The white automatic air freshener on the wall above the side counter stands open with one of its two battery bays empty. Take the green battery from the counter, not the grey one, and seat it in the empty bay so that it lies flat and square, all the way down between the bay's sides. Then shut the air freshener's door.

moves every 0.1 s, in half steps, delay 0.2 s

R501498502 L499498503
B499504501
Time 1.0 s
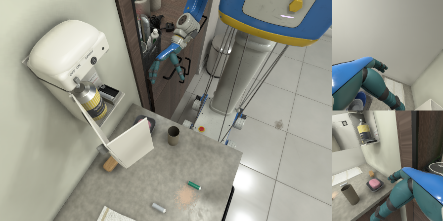C562 R500654366511561421401499486096t515488623i521606624m504606625e549593477 L552540267415552501495491599096t515512623i521394624m504394625e658562281

B498515502
L505496502 B495530505
B493543507
B491553509
B490559509
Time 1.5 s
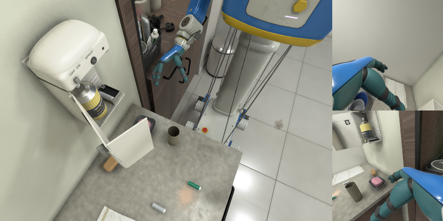C562 R506654363512560421401500485096t515488623i521606624m504606625e554593475 L557540265415553500494491599096t515512623i521394624m504394625e665562279

B489560510
B490556509
B492547508
B494536506
B496523504
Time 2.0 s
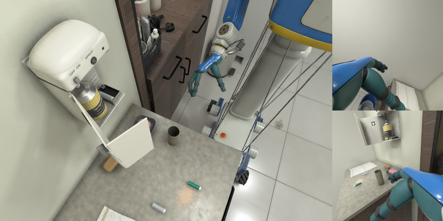C562 R542653350513561422402498482096t515488623i521606624m504606625e581593465 L598541253414552497491490599096t515512623i521394624m504394625e699562273

hold
hold
hold
hold
R504496500
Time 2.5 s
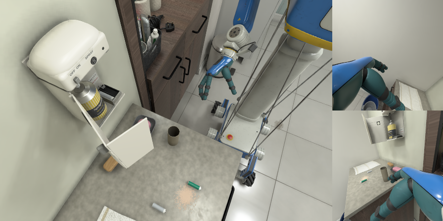C562 R548654347515561422402499481096t515488623i521606624m504606625e589593462 L604540251415552496490491599096t515512623i521394624m504394625e708561270

hold
hold
hold
hold
hold
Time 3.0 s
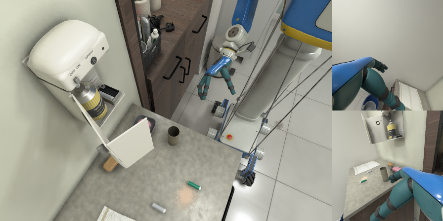C562 R548653347515561422402499481096t515488623i521606624m504606625e590593461 L605540251415552496490491599096t515512623i521394624m504394625e710562271

hold
hold
Ri499500500m500491500
Ri497500500m500470494
Ri495500500m501448474
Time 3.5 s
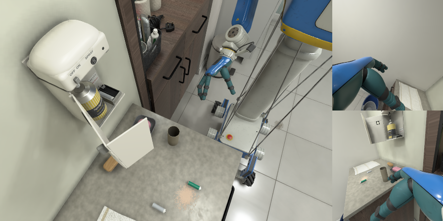C562 R547654347515561422402499481096t515488623i521606624m504606625e590593461 L604540251415552496490491599096t515512623i521394624m504394625e710562271

Ri495500500m502450454
Rm502472458
Rm501491476
hold
hold
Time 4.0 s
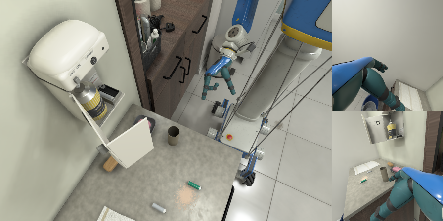C562 R548654347515561422402499481072t515488623i515605624m506544578e590593462 L604540251415552496490491599096t515512623i521394624m504394625e710562271

Rm500500499
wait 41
R496502493502498503500t500502501i500496501
R489508481506496510500t500512502i500483502
R478516462511494519500t500512501i500483501
R471524448515492526500t500513500i500487500
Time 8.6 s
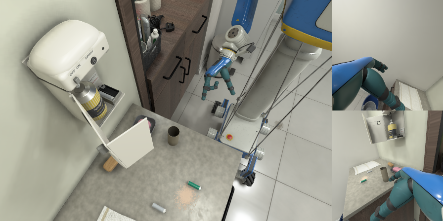C562 R547654346514562423402497480069t515489623i515602625m506543574e589594461 L604540251415552496490491599096t515512623i521394624m504394625e710562271

R467528438519490530500t500508500i500489500e432562456
R471526436520490532500i500487500e431558451
R475522436522492531500t500504498i500488500e444556445
R481518437522494531500t500509500i500488500e458554438
R490512437525494532500t500511500i500495500
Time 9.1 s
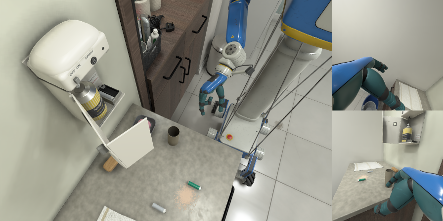C562 R540661332503574433407478471041t515504625i515577625m506543574e576607452 L604540251415552496490491599096t515512623i521394624m504394625e710562271

R495506438527496531500t500511500i500496500
R501502440527496528500t500510500i500498500
R503498441528496525500t500510500
R503494441532496524500t500505499i501492498m500500499
R503492441532496521500t500503500i500499500m500500501e475536415
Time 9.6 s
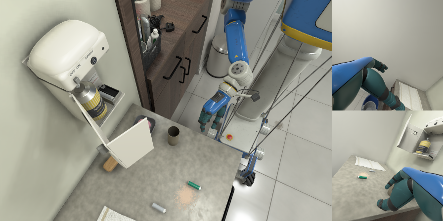C562 R537665317484586451417462460022t515520625i515569626m506543574e568620435 L604540251415552496490491599096t515512623i521394624m504394625e710562271

R501490440536494519500t500506499i500494499m500500499
R498490439537492516500t501513497i501489497m500500497
R494490441536490514500t499500500i500503500m500500501
R490492441536490514500t499496501m500500502
R485494442535488513500
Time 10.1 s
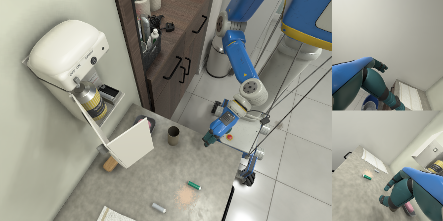C562 R536663302470593477426463444005t516531623i516559623m506543572e563629413 L604540251415552496490491599096t515512623i521394624m504394625e710562271

R483496441536488512500i499503501
R479498443535486510500
R477500442535484510500e462490409
R473504444535484510500
R470506443534484508500
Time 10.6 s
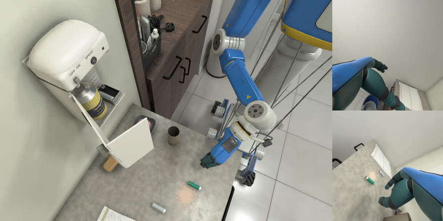C562 R532663287461592503437476426016t515525624i515569626m506543574e557631390 L604540251415552496490491599096t515512623i521394624m504394625e710562271

R468510442533482509500
R468514447530480508500
R474516457525484507500
R479516471518488504500
R488514484
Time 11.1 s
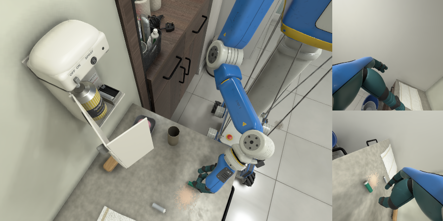C562 R524666273451584523451495413016t515525624i515569626m506543574e549626369 L604541251415552496490491599096t515512623i521394624m504394625e710562271

R494510494504496500500
hold
hold
hold
hold
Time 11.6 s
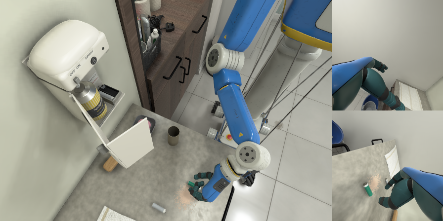C562 R522669270449582526455500411016t515525624i515569626m506543574e548623362 L604540251415552496490491599096t515512623i521394624m504394625e710562271

hold
hold
R500496504
hold
R500496504
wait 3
R503506501t500501500i500498500
R507518501
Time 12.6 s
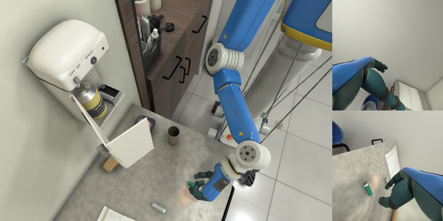C562 R522669270449582526455500411016t515525624i515569626m506543574e548623363 L604540251415552496490491599096t515512623i521394624m504394625e710562271

R515536498e495492487
R520548498t500501500e493490483
R512546500498502501500
R507540501 L499498503
R501526502
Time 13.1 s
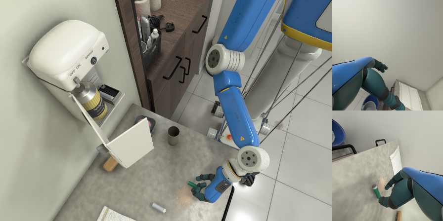C562 R525677270449582526454500411014t515527624i515567626m506543574e547622361 L604540251415552496490491599096t515512623i521394624m504394625e710562271

R499516503
R499506503
R499504503
hold
Rt501500500
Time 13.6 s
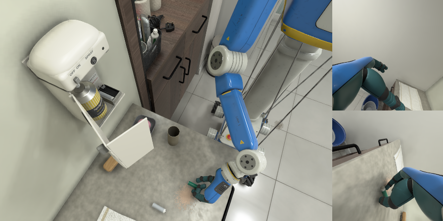C562 R525682269449582526454499411013t514527624i515567626m506543574e549622359 L604540251415552496490491599096t515512623i521394624m504394625e710562271

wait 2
Rt502500500
Rt501505500i500494500
R498502505
R498500505i501493500
Rt501504500i501492499
Rt500504500i501492499
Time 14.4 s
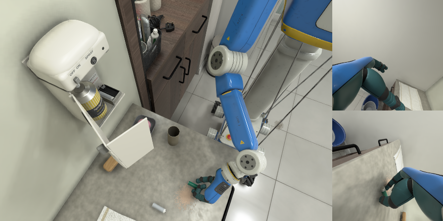C562 R525682269449582526454499411010t514529624i515565626m506543574e549622359 L604540251415552496490491599096t515512623i521394624m504394625e710562271

Rt500504500i501492499
Rt500502500i501495500
Rt501505498i501493497m500500499
Rt501511496i502488495m500500497
Rt502515494i503484493
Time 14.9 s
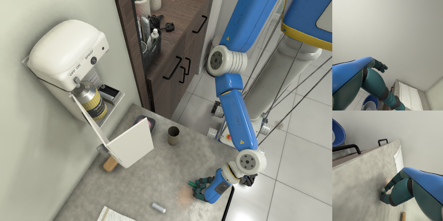C562 R525682269449582526454499411003t515533625i516559627m506543574e549622360 L604540251415552496490491599096t515512623i521394624m504394625e710562271

Rt502515495m500500497
Rm500500497
Rm500500497
Rm500500497
hold
R500500504m500500497
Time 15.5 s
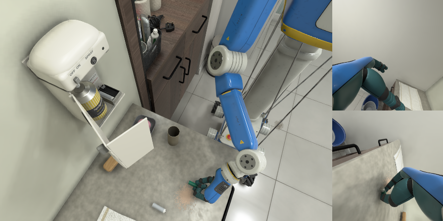C562 R525682269449582526454499411001t515534624i516557625m506544569e549622360 L604540251415552496490491599096t515512623i521394624m504394625e710562271

R499486507
R499468510502500499500m500500497
R495438524t501512497i502488496m500500497
R493414541502502499500t501507498i501492497
R487402555i501493498m500501498
R480400562503504498500t501508497i501491497e464500546
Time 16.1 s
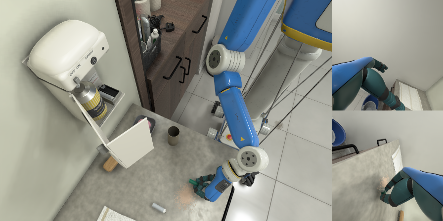C562 R525676271449582526454500411001t515534624i516557625m506544565e548623362 L604541251415552496490490599096t515512623i521394624m504394625e710562271

R474400563t501510497i502490497e461494540
R470400561t501512497i502488496e462492535
R464400559502502499500t501513496i502486495e463490532
R459402558501502497500t502515495i503485494e463486528
R455402555i503485494e462482526
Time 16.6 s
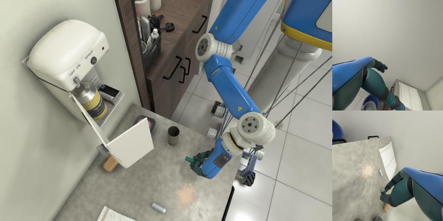C562 R520652285451582528453502412002t515534624i516557626m507545563e539623374 L604540251415552496490491599096t515512623i521394624m504394625e710562271

R453404554499502498500e463480523
R448406554496502497500e461480524
R444408555
R439412555495500498500
R435416555492500498500
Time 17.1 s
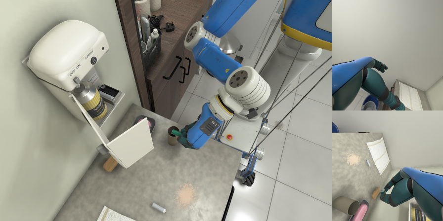C562 R509628299453584527452502412001t515535624i517557625m507545563e529619382 L604540251415552496490491599096t515512623i521394624m504394625e710562271

R427422557488500495500
R420430559486500496500
R415442561484498495500
R411456562484498495500
R411476557484500495500
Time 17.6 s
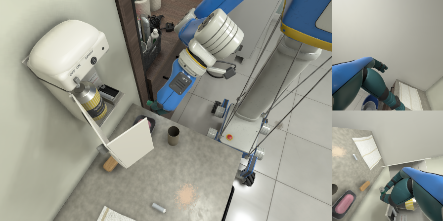C562 R491608312455587520452496412001t515535624i517557625m507545563e521613391 L604540251415552496490491599096t515512623i521394624m504394625e710562271

R417492549487500498500
R436504534492500498500
R458506519496500500500
R476506511
R490504506t502510497i500490496
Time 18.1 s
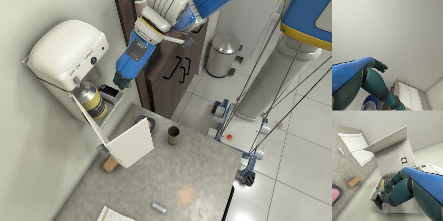C562 R470603325459591509453487413001t515535624i517557625m507545563e521612404 L604540252415552496490491599096t515512623i521394624m504394625e710562271

R497500502t502506498i500494498
R501498502
hold
Rm500500501
hold
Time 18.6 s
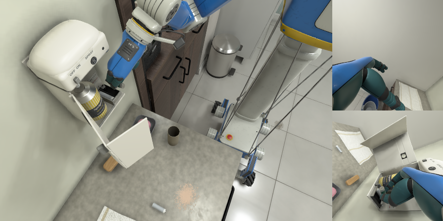C562 R467605326458591508453486413002t516534624i516557625m507545563e521612405 L604540251415552496490491599096t515512623i521394624m504394625e710562271

hold
hold
R505496502
hold
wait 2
R496504500500498500500
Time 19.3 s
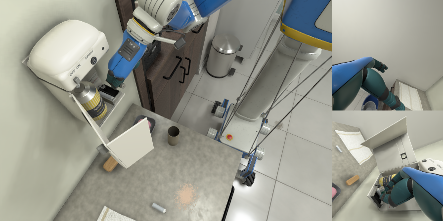C562 R467604326458591508453486413002t516534624i516557625m507545564e521612405 L604540251415552496490491599096t515512623i521394624m504394625e710562271

R489510501498496501500
R480520502498494501500
R477526504498492501500
R481526504498492501500
R487520505
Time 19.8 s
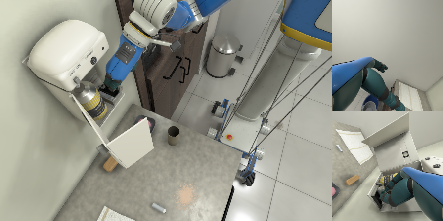C562 R464608325458590507456486412002t516534624i516557625m507545564e522612406 L604540251415552496490491599096t515512623i521394624m504394625e710562271

R491512505t500506499
R491506508
R491502508
R491498508
R494498506
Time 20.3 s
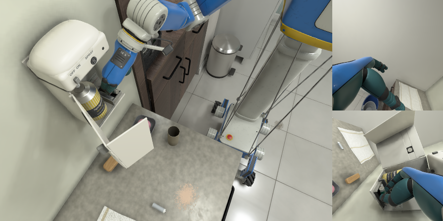C562 R460613326458590505458485410002t516534624i516557625m507545564e524613409 L604540251415552496490491599096t515512623i521394624m504394625e710562271

R496500505t499507498i501492498
R499506503502500503500t499509497i501491497
R500508504504500507500t499510497i502489496m500500499
R502510503506500510500t499512496i502488495
R501512502506500510500t500513496i502486495
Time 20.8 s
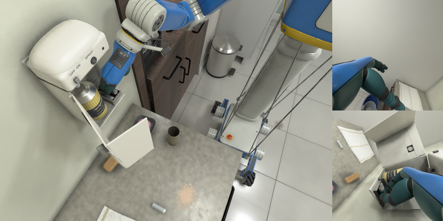C562 R459613327456590505458485410002t516534624i516557626m507545563e523613409 L604540251415552496490491599096t515512623i521394624m504394625e710562271

R501510502504500507500t500514495i502485494
hold
Rt502513496
hold
hold
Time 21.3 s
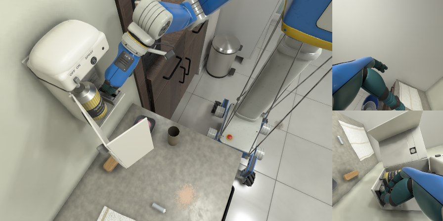C562 R460614327450586508459485410001t515536624i516557625m507545563e525613410 L605540251415552496490491599096t515512623i521394624m504394625e710562271

R495510503t501507498i501492497
R497512502t500501500i500500501
R497510504t500498500i500502500
R497506502t500496500i499503499
R497500502i500503499
R499492503
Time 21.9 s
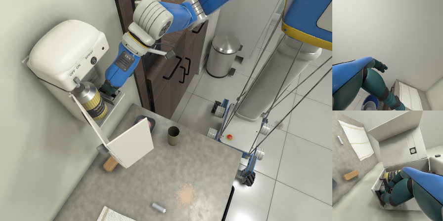C562 R460614327450586508459485410002t514535624i516559626m507545563e525613410 L605540251415552496490491599096t515512623i521394624m504394625e710562271

R503486510t501497501
R508482514
R511488519t501500500i500502500m500500502
R514496520t501500500m500499507
R510508517m500499505
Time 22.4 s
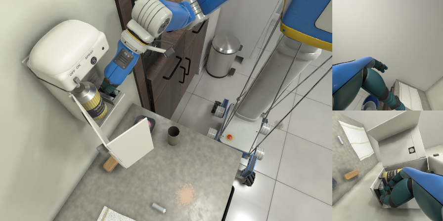C562 R460612328451587508459485410007t515531624i516562625m507545563e524613411 L604541251415552496490490599096t515512623i521394624m504394625e710562271

R506514510
R501516506m500500502
R501514502
R501512502i500497500m500500502
Rm500500502
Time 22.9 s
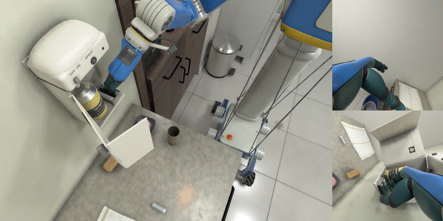C562 R462614331450586508460485410009t515531624i515565625m507544568e527613414 L604540251415552496490491599096t515512623i521394624m504394625e710562271

R499510503i500495500m500500502
Rm500500502
Ri501494499
R499504503t500503500i501497499m499500503
R501492502
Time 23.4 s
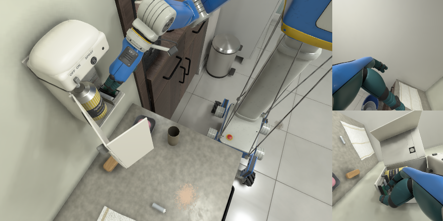C562 R462614331450586507460484410009t515531624i515566626m507543571e527614414 L604540251415552496490491599096t515512623i521394624m504394625e710562271

R516480496502500499500t500503500
R538472486501500502500t500503501i500498500
R563470469501502506500t500503500
R584470450503504510500t500504500
R594474435503504514500t500505500
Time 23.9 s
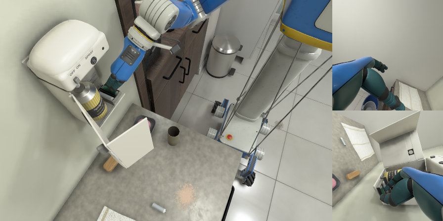C562 R465611329450586508460485410004t516534624i516563625m506543574e526614413 L603541251415552496490491599096t515512623i521394624m504394625e710562271

R595480428503504517500
R590486424503504517500t500504500
R588490420502504515500t499501499i500497499
R582490417500504516500t500506498i501491498m500500499
R575492412500504516500t500502500i501494500m501500500
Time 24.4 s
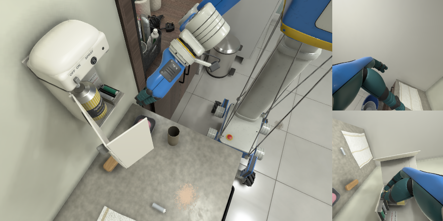C562 R487606314440579512458482411000t516540625i515563626m506543574e526617398 L604540251415552496490491599096t515512623i521394624m504394625e710562271

R557490406501506518500
R532488397501506518500i500497501m500500501
R496486399503506517500i500495500
R456484410504506516500t500501500i501494499
R437488437502504512500t500506498i501494497m500500499
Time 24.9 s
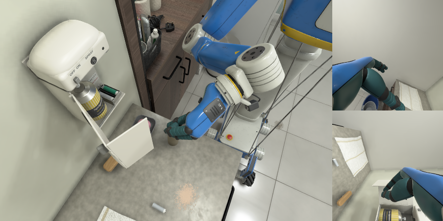C562 R502604290430569516457476413000t515543624i516557626m507543574e528617373 L604540251415552496490491599096t515512623i521394624m504394625e710562271

R439492465501502506500i501494498m500500497
R454496496499500503500t500505499i500496499
R470496519t500504499m500500497
R490498547491500505500m500500497
R508498571482500513500m500500497
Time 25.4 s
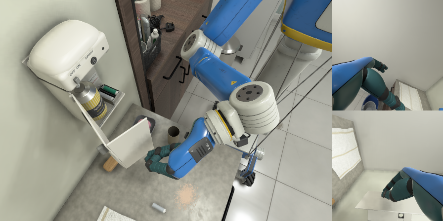C562 R491601275424562520456475414000t515543624i516554626m506543572e526611361 L604541251415552496490490599096t515512623i521394624m504394625e710562271

R521498589473500517500
R520498597470502519500i501496498
R512500599467502519500e509518619
R502502598468502520500i501497499e510508623
R491502594468502520500e512498624
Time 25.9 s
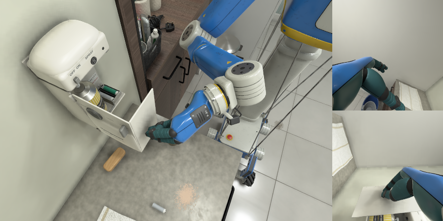C562 R492601292418557510459456420000t515543625i516554626m506543569e526617382 L604541251415552496490490599096t515512623i521394624m504394625e710562271

R480502591468504520500t500503498e517490619
R469502588467504519500
R459502585467502519500
R450502579470502519500
R442500572470502519500e511472572
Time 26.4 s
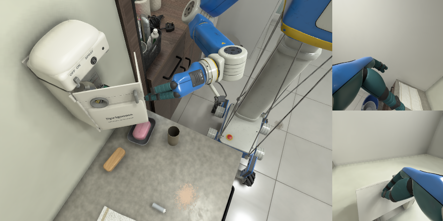C562 R489601315410543497468429437000t515542624i517554626m506543569e530616413 L604540251415552496490491599096t515512623i521394624m504394625e710562271

R434502562467504519500e504474553
R428502552467504519500
R430502539470502517500
R438500528476502514500
R451500519483502510500
